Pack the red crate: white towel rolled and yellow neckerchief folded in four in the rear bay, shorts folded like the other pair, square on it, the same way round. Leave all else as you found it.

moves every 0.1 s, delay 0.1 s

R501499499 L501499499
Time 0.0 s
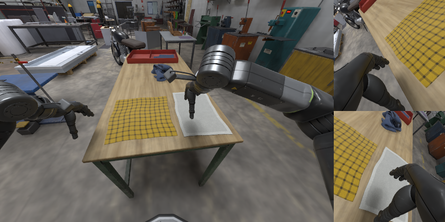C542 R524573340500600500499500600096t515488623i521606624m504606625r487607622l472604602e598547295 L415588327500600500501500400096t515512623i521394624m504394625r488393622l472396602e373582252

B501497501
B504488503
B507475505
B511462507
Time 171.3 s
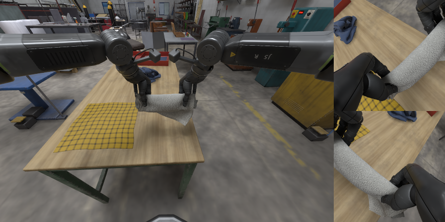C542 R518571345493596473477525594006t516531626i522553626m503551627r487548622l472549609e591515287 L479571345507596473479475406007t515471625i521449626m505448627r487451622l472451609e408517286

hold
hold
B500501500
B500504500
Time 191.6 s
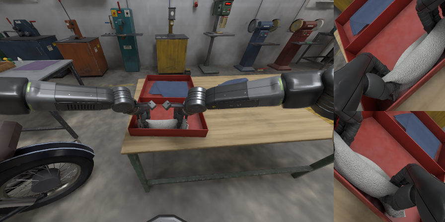C542 R514608345493599485479513597006t513532625i522553626m503552628r488548621l472549609e588527295 L475608346507599485476487404004t522468625i522447627m503451626r487453621l472451609e403529288

L500498499
hold
hold
R501500501494500500500 L500500500495500500500
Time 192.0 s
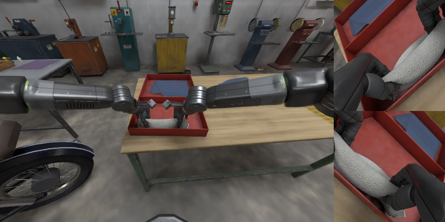C542 R514607345493599485479513597006t513532625i522553626m503552628r488548621l472549609e588526294 L475607346507599485476486404004t522468625i522447627m503451626r487453621l472451609e403529288

R501501502489500500500 L500500501490500500500
R501501502486500500500 L500501503487500500500
R500501502486500500500 L500501503486500501500e512506509
R500500502487500500500 L500500502486500501500
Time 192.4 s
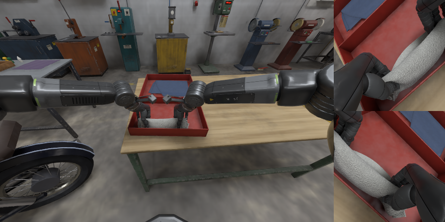C542 R514608346493596471479527594006t513532626i522553626m503552628r488548621l472549609e587528296 L475608346507596472477474406004t522468625i522447627m503451626r487453621l472451609e405531290

R500500501487500501500 L500499501486500500500
R501501501487500501500 L500500501487500500500
R500501502487500500500 L500501502488500500500
R500500502488500500500 L500500502488500500500
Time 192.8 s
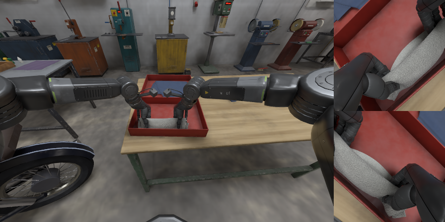C542 R514609346493589455478543588006t513531626i522553626m503552627r488548621l472549609e584534299 L475609347506589455477457413004t522468625i522447626m503452626r487453621l472451609e409534294

R500500501488500500500 L500501502488500500500
R501501501488500500500 L500500501488500500500
R501500502489500500500 L500501501489500500500
R501500501493500500500 L500500500493500500500
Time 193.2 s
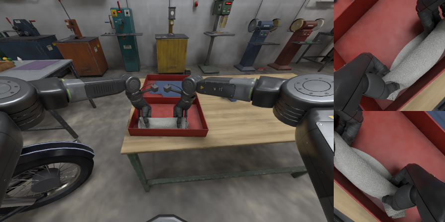C542 R514609347493580441478557580006t513531626i522552626m503551627r488548621l472549609e580539301 L475609347506580441477443421004t522468625i522447626m503452626r487453621l472451609e415539297

L500499500
hold
hold
hold
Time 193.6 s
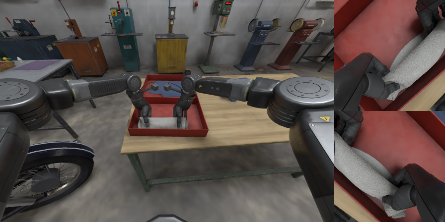C542 R514609347493578438478560577006t513531626i522552626m503551627r488548621l472549609e577541302 L475609347506578437477440423004t522468625i522447626m503452626r487453621l472451609e417540298

R500499500501500500500t507545477i497478489m502487492r500499499l499502501 L499499500501500500500t499457479i497525488m502510494r500498501l499498500
R500498501502500500500t504524490i498497497m501502497r499508500l498510502 L499499501t496478491i499507496m501495498r499488502l498491501
R501498502t502498498i499515500m501516499r499519501l499521501 L499498502502500500500t494504498i500486499m501480500r499479501l498480501
R501498502502501499500t502486499i500520499m501519499r500520501l500523500 L500498502503500500500t493514499i500480500m501479500r500477500l500479500
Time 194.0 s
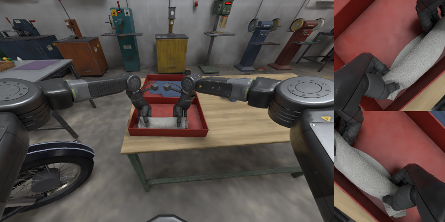C542 R514609347493579439478558578009t513533625i521557626m502556627r487553621l471556611e578540302 L475609348506579438477441423007t522467625i522443627m502446626r487445623l471445610e417540298

R501498502503500500500t502483500i500518498m502516498r501515499l501514499 L501497503503500500500t493517500i499481498m502483499r501485499
R500497503504500500500t501486500i500512499m501512499r500511499l502507499 L501497503503500500500t496513500i499487498m502489499r501492499l501491499
R500498504504500500500t500496500i500503500m501506500l502505499 L501498503504500500500t499504500i500497499m501495500r501495499l501494499
R500498503504500500500t500501500m500504500 L500498503504500500500t500499500i500501500r500498499e501497500
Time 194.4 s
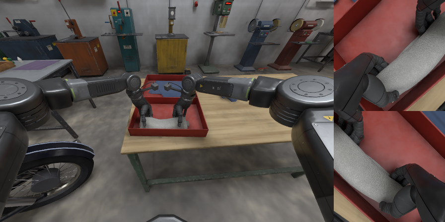C542 R514609349493581442478555581045t515517624i521577625m504575625r488574621l472575610e578540302 L475609349506581442477445420045t514483624i521422625m504425625r487426622l471425609e416540298

R500498503503500500500i500498500m500502500 L500498503503500500500i500503501r500499500l501498500e502497500
R500498503503500500500 L501498503503500500500t501499500e502498500
R500499502503500500500t500502500m500501500r500499501l500499500 L501499502503500500500
R500499502t500506500i500498500m500499500r500496501l500496500 L500498502503500500500
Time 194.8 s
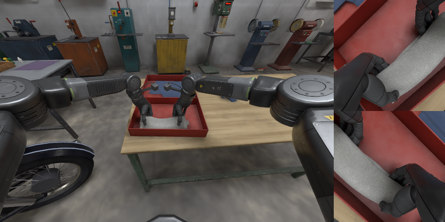C542 R514609351493584446478552583043t515518624i521576625m504577625r487576621l473578609e578539302 L475609351506584446477448418042t515482624i521425626m504424625r487424622l472422609e416539298

R501498502502500500500t500510499i500495500m500498500r500496500 L500498502503500500500
R500498502503500500500t500511498i500494499m500497500r500497500l500497500 L500498502
R500498501t500506499m500497500r500497500l500497500 L500499501
Rt500501500i500498500m500497500r500496500l500496500
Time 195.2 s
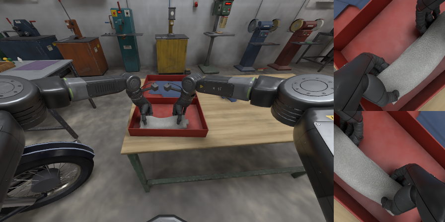C542 R514609352493585448478549584031t515528623i521571625m504575625r487572622l473574609e579539302 L475609353506585448477451416042t515482624i521425626m504424625r487424622l472422609e416538298

Rt500498501
Rt500497501i500500501r500497500l500497500
Rm500499500
Rr500498500l500498500 L500498499501500500500
hold
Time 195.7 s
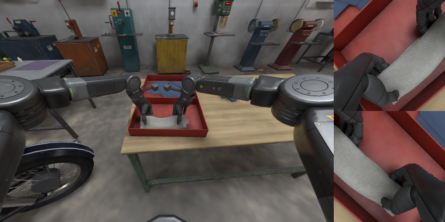C542 R514609352493586449478548585029t515527624i521570625m504572625r487567622l473569609e579539302 L475609353506585448477451416042t515482624i521425626m504424625r487424622l472422609e416538298

R501499500
Rr500499500
Rt500499500
Rl500499500
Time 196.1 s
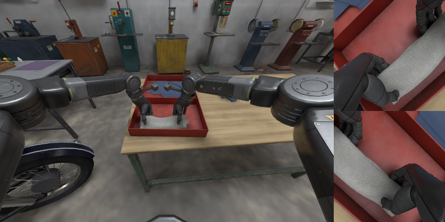C542 R514609353493586449478548585029t515527624i521570625m504572625r487566622l473568609e579539302 L475609353506586449477451416042t515482624i521425626m504424625r487424622l472422609e416538298

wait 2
Rt497481500i500514500m500514500r500512500l501514500
Rr501513501l502510500
Rt498486500i500513500m500511500r500513500l502508500
Ri500506500r500512499l501504500
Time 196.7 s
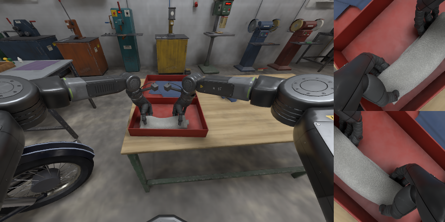C542 R514609353493586449478549585054t513512624i521580626m504582625r488575622l473577610e578539302 L475609353506586449477451416042t515482624i521425626m504424625r487424622l472422609e416538298

hold
Rl499504500
Rr500503500l499504500
Rl499504500
Rl499504500
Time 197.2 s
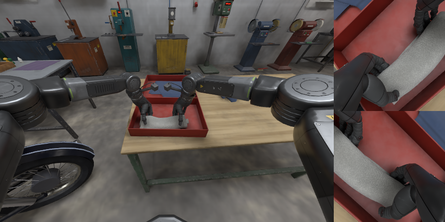C542 R514609353493586449478548585063t512507624i521586626m504585625r488585621l473585610e578539302 L475609353506586449477451416042t515482624i521425626m504424625r487424622l472422609e416538298

Rl499504499
hold
hold
Lt499506500i500495500m500495500r500495500l500495500
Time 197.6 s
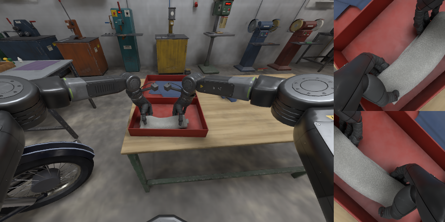C542 R514609353493586449478548585063t512507624i521586626m504585625r488585621l473586610e579539302 L475609353506586449477451416042t515482624i521425626m504424625r487424622l472422609e416538298

Rl499504499 Lt498511500i500488500m500489500r500489500l502499501
Ll502499501
Lr500494500l501498501
Ll500496500
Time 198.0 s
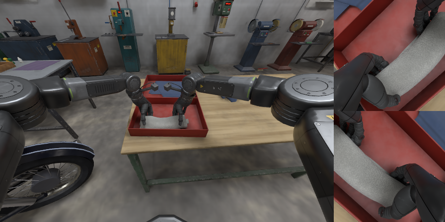C542 R514609353493586449478548585063t512507624i521586626m504585625r488586621l472589609e578539302 L475609353506586449477451416062t513492624i521414626m504415625r488415622l474419610e416538298

Ll499494499
Ll499494499
hold
hold
R500500501 L500500502
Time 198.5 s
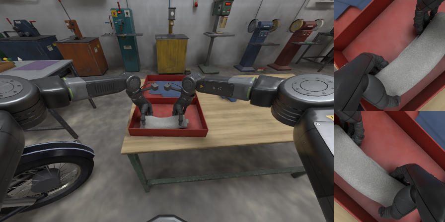C542 R514609353493586449478548585063t512507624i521586626m504585625r488586621l472590609e578539302 L475609353506586449477452416064t513493624i521413626m504415625r488414622l473411609e416538298

R500500504 L500499504
R500500506 L501499506
R500499506 L501499506
R500499506 L500499506
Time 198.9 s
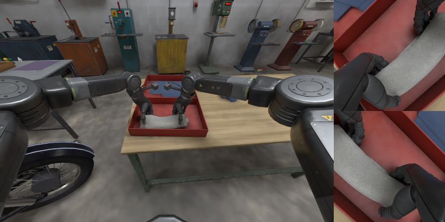C542 R514609355493586449478548585063t512507624i521586626m504585625r488586621l472590609e577539302 L475609355506586449477452416064t513493624i521413626m504415625r488414622l473411609e417539299

R500499506 L500499506
R500499506 L500499506
R501499506 L500498506
R501499504
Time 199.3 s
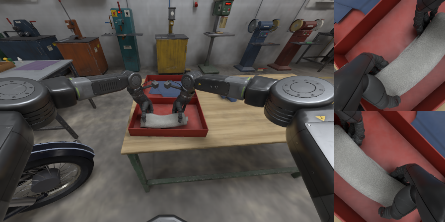C542 R514608358493586449478548585064t512507624i521586626m504585625r488586621l472590609e575540303 L475608358506586449477451416064t513493624i521413626m504415625r488414622l473411609e419540299

L500499501
hold
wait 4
L501500500
hold
